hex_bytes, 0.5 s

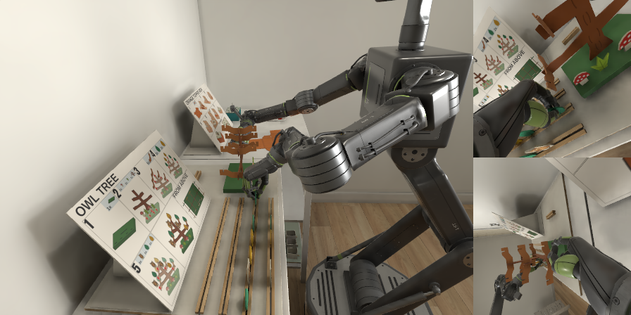R 0 435 1078, 25 -26 -93, -68 64 -36, 0, tips 32 78 95, 29 110 121, 6 40 64, -10 38 58, -22 37 55. L 27 505 738, -7 99 -11, 99 6 -13, 0, tips 15 -39 124, 23 -53 125, 6 -52 125, -10 -40 63, -21 -39 57. Base. Camera 554, -3 44 90, 100 7 0

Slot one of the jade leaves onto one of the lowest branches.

800800800800800800FFF8008008008008008008008008008008008008008008007E67F4735800800800FFF80080080080580E80080480C7FF8028027CA7FF7FE7D2800800800
